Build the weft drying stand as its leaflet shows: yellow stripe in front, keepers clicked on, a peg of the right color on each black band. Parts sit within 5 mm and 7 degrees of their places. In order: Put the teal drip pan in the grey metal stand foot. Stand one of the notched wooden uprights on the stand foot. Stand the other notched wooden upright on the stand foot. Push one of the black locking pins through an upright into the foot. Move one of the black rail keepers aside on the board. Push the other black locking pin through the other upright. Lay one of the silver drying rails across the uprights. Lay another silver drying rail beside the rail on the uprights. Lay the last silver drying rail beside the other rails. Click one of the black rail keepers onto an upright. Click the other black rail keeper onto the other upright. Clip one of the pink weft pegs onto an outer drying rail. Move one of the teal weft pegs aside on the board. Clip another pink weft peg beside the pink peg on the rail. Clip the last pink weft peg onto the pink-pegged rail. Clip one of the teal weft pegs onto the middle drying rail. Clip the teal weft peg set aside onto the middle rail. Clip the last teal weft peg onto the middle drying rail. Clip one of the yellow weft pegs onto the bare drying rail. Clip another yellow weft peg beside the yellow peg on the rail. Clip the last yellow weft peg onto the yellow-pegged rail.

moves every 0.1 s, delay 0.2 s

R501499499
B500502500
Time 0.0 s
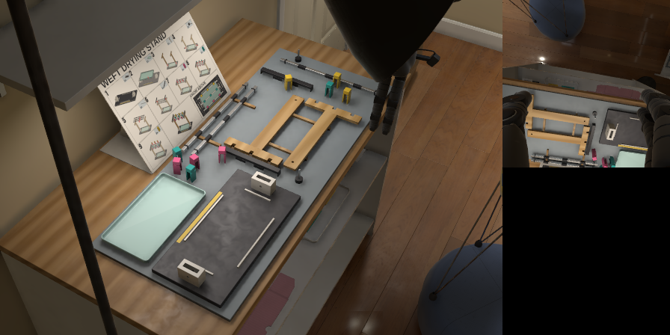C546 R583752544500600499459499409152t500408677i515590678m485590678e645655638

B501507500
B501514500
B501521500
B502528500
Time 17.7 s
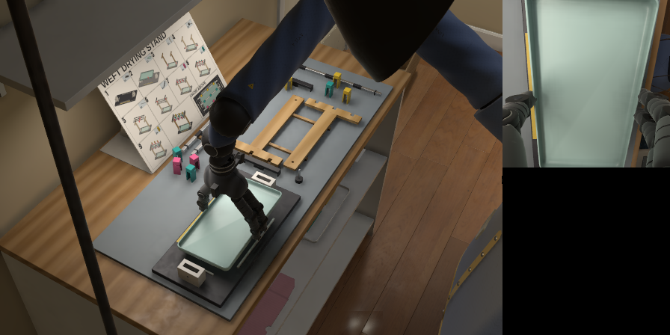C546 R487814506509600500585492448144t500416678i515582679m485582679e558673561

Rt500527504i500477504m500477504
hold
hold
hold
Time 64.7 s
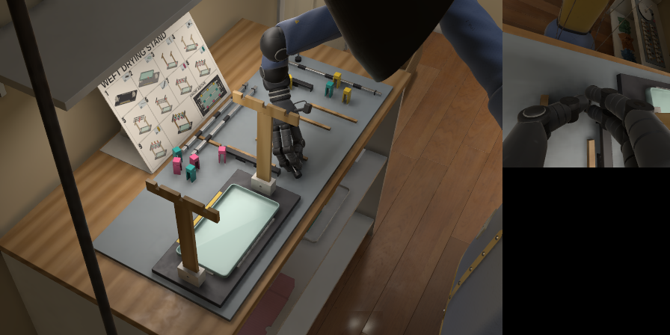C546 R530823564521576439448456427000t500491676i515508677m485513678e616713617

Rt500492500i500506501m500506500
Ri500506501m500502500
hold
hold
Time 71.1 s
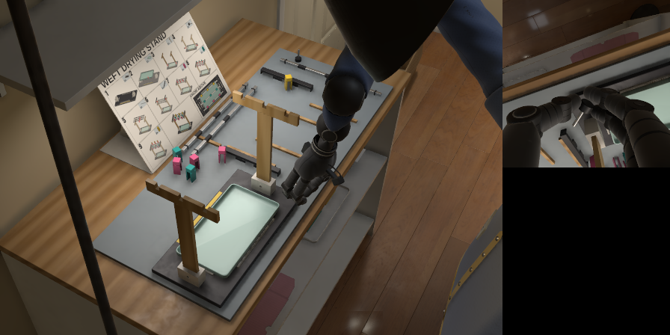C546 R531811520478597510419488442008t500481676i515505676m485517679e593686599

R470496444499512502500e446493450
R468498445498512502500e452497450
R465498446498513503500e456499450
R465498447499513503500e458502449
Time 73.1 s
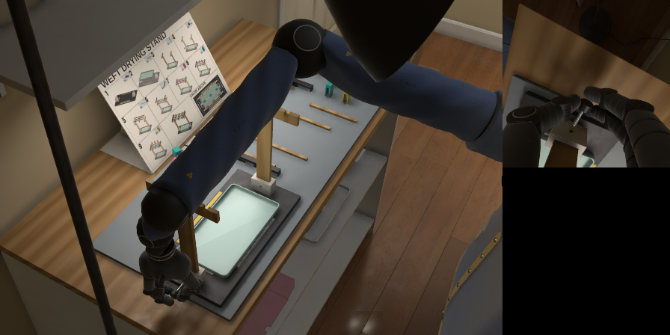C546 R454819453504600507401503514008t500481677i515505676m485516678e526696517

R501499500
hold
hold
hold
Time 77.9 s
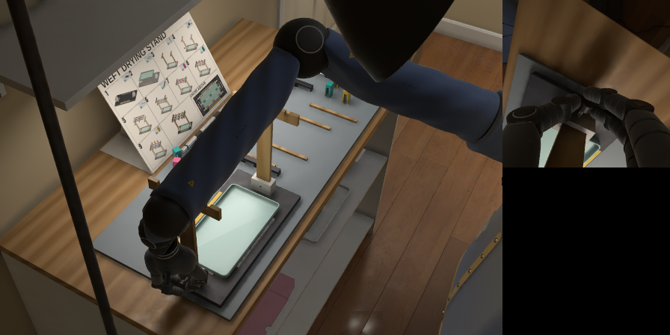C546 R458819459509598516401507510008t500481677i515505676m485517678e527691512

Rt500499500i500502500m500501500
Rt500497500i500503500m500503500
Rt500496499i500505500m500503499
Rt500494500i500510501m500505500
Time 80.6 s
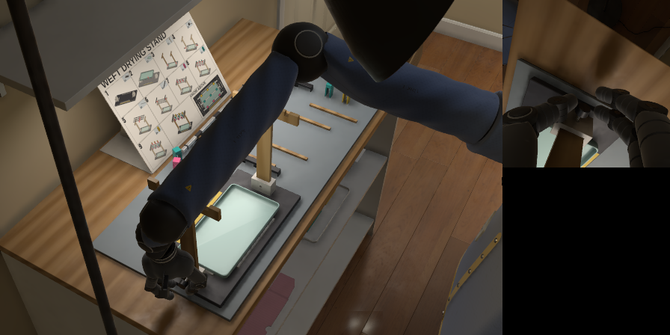C546 R457819457509598516401507510024t500476677i515522678m485523678e526692509

R498499494
R498499494
R498499494
R498498495
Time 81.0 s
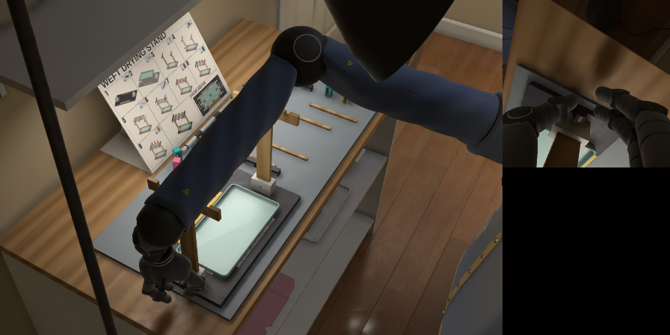C546 R456819455509598516401507510024t500476677i515522678m485523678e525693507

R499499495501500500500
R502500496501500499500
R504500496502500499500
R505500497502500499500
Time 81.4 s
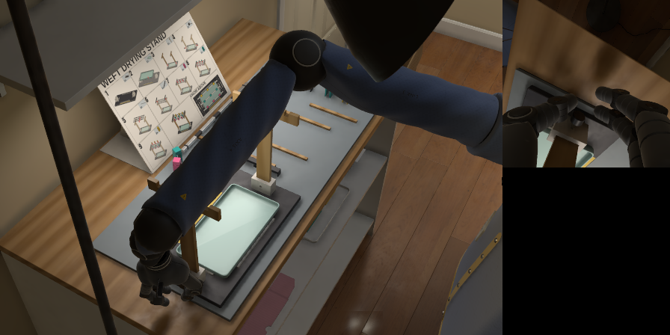C546 R455819453510598517401508510024t500476677i515522678m485523678e524694504

R506500496502500499500
R506501496502500499500
R506501496502500499500
R506500497502500499500
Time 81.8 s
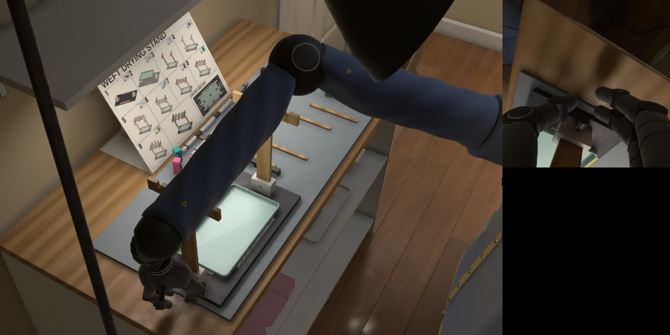C546 R457820452511597519401509510024t500476677i515522678m485523678e524694502

R505500497502500499500
R505500497502500499500
R506501496502500499500
R505500498e499500492
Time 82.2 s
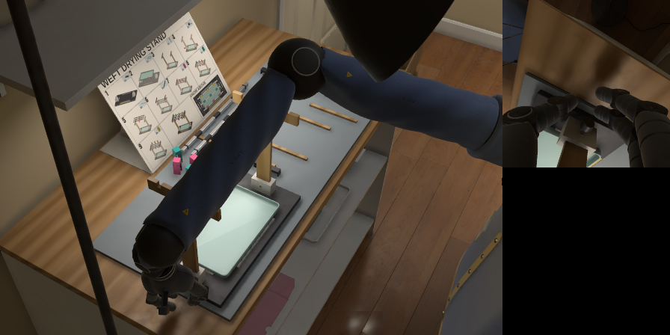C546 R459821450512597522401510511024t500476677i515522678m485523678e524694499

R504499501
R503498503
R503497503
R503496503
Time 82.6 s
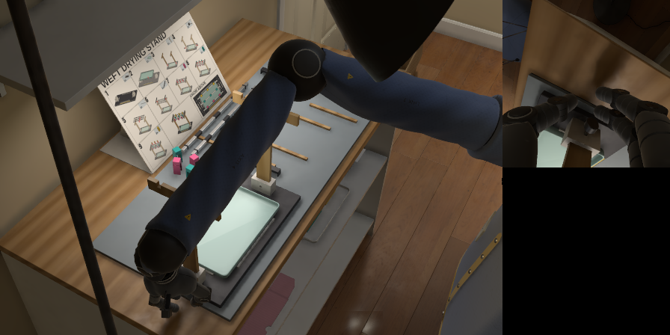C546 R460821450513596524401511511024t500476677i515522678m485523678e524694497

R503496502e501494496
R503497502e502491493
R503496502e502491493
R503496503
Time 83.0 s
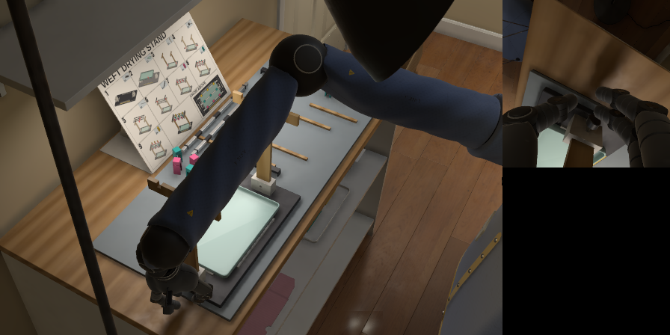C546 R461820452513596523401511511024t500476677i515522678m485523678e524692498

R503497504500500500500
R503499504
R503499504
R504499504
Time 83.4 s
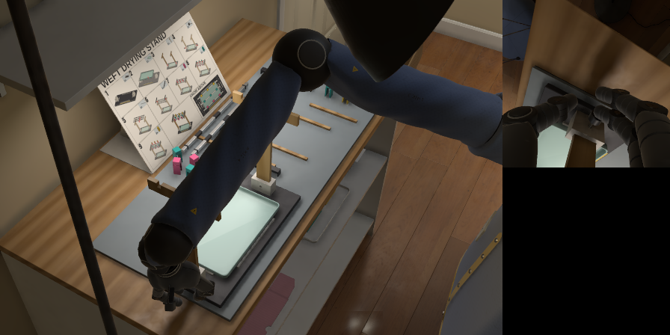C546 R462819453513596524401511511024t500476677i515522678m485523678e526688497

R504499504
R503499504
R503499504
R504499504
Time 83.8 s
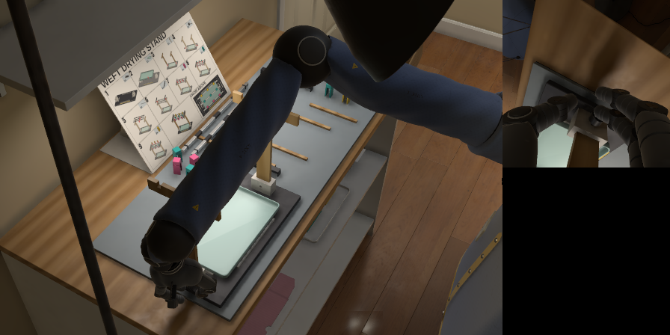C546 R463819455513596524401511511024t500476677i515522678m485523678e526688500

R504499504
hold
hold
R500498494500498501500
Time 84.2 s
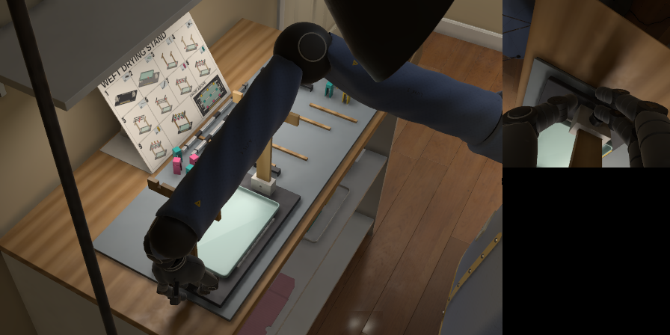C546 R464819457513596523401511511025t500476677i515522678m485523678e526688502

R502496487500495503500
R517491484501490505500e506485500
R535486488501486506500e513473511
R550483499501484506500e518468525
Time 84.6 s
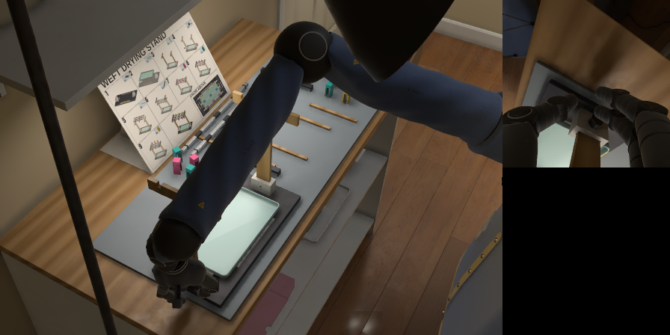C546 R465819453509597524401508505025t500476677i515522678m485523678e527687501

R557483513501484506500e522468535
R555487529500485505500e524473545
R550491541500487503500e526478553
R544494550499488502500e528483557
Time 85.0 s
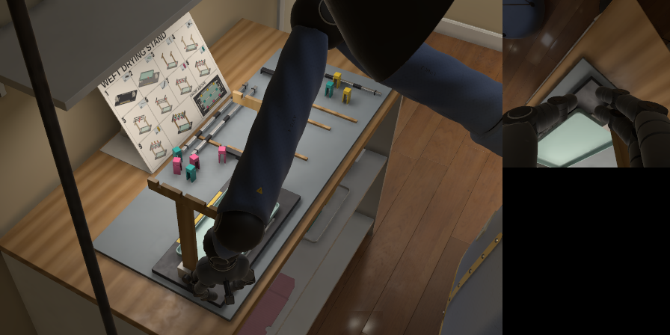C546 R488812457492596527402497480025t500476677i515522678m485523678e537670515

R540496554499488502500e531486560
R539496556499488501500e535490563
R538497556500488501500e538494565
R535498556499488500500e542499565
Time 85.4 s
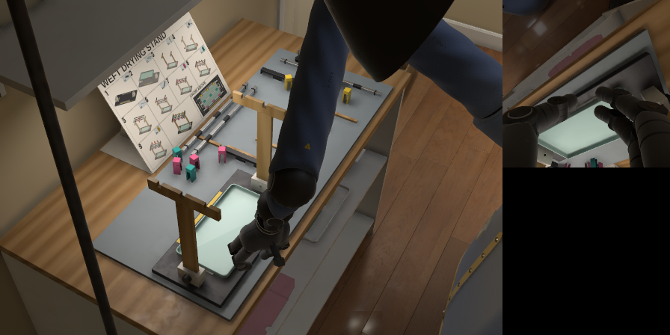C546 R506810479483596523408493462025t500476677i515522678m485523678e551663540

R533499555499488499500e546500564
R529500553499488499500e549497557
R526500551498489499500e553501556
R523500548498490499500e555509558
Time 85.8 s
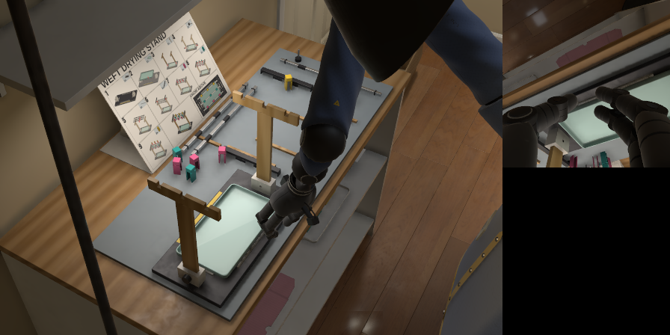C546 R518810500479596518415491448025t500476677i515522678m485523678e565662560

R520501548498490499500e558516558
R519502548498490499500e560520555
R516502549497491498500e563523552
R514502549497491498500e564524547
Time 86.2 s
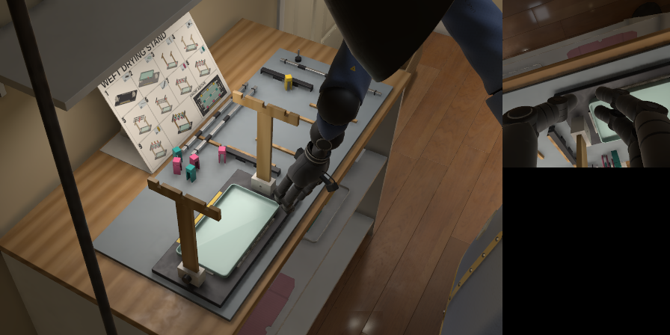C546 R529811524477597511426490434024t500476677i515522678m485523678e596666589

R507504553497490497500e560526540
R496506557496488495500e550527533
R481507553495488493500e526531524
R466508540496489492500e495538516
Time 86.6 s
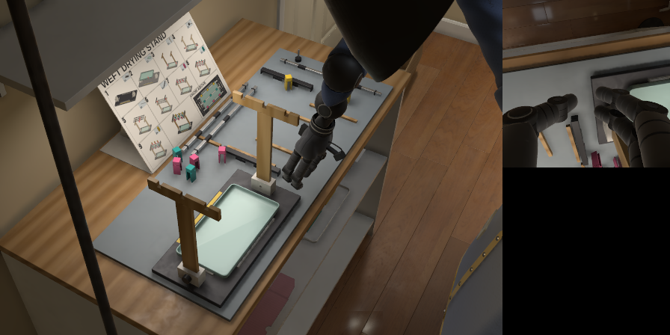C546 R532813544479598503435489425024t500476677i515522678m485523678e616674603

R462508525498491491500e474538508
R469507511499492491500e467530501
R482504502500495494500e476518499
R493500498500498498500e488509499
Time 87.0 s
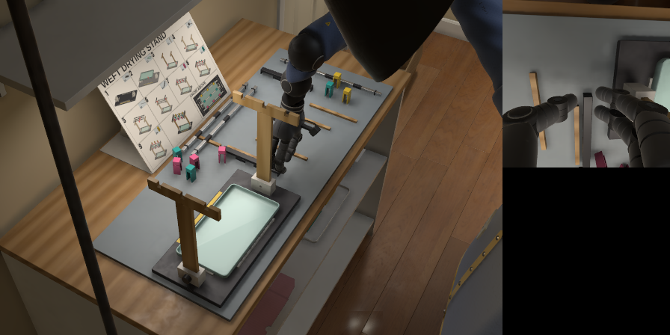C546 R520817560492600494446491417024t500476677i515522678m485523678e617688610

R500498499
hold
hold
hold
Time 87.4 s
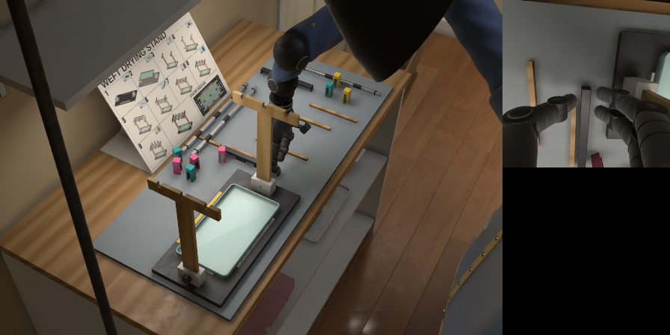C546 R517818560496600493448492415024t500476677i515522678m485523678e611692610

hold
hold
R500498498
hold
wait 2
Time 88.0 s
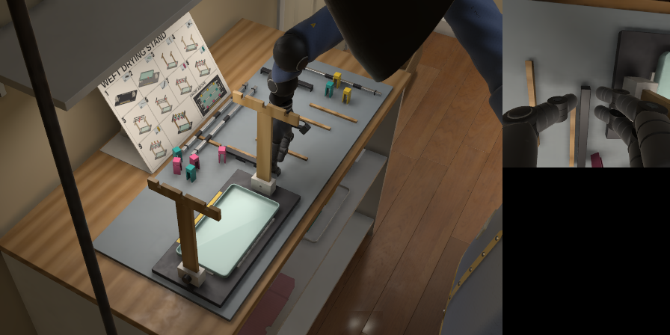C546 R516818560496600494448492415024t500476677i515522678m485523678e611692610

R501506498e498515504
R501513498500499500500e498526508
R501515499e499522507
R501511500e498513503
R501505498
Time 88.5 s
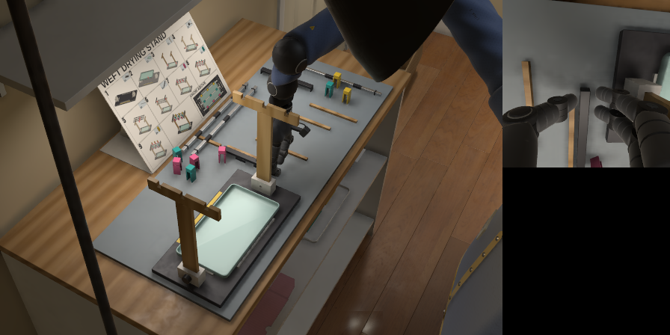C546 R517822560496600494449492414024t500476677i515522678m485523678e610699611

hold
hold
hold
R500499499t500504500i500496500m500495500
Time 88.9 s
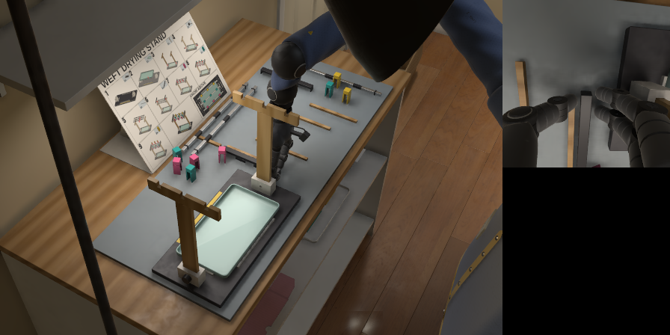C546 R517824560496600494449492414024t500476677i515522678m485523678e610700612

Rt500505500i500495500m500494500
Rt500505500i500495500m500494500
Rt500505500i500495500m500494500
Rt500502500i500495500m500494500
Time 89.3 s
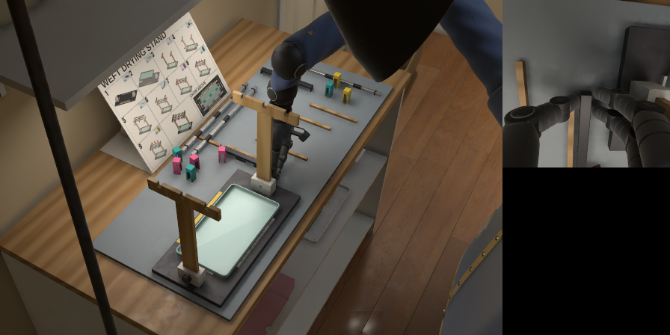C546 R517824560496600494449492414016t500480677i515518678m485518678e610700612

Ri500499499m500498499
Rt500510496i500493497m500492496
Rt500520491i500487494m500486493
Rt500526487i500482492m500481491
Rt500524488m500482492
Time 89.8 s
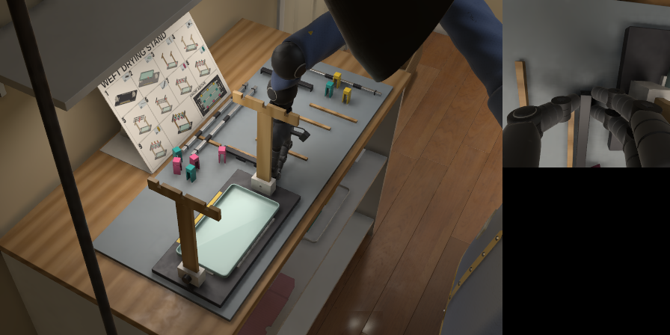C546 R517824560496600494449492414012t500481677i515516678m485516678e610700612

Ri500482493
Rt500521490i500483493m500483493
Rt500516493i500487495m500487495
R501497499
